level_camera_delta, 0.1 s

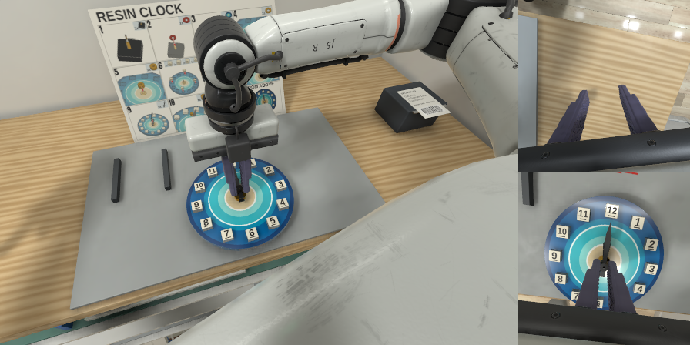R -38 396 276, 0 100 0, 96 0 28, 13. L -498 343 127, 0 100 0, -82 0 -57, 50. Base. Head -32 52. Camera 470, 0 79 62, 100 0 0

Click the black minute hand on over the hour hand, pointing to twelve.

R500505500500500500487 B500500500
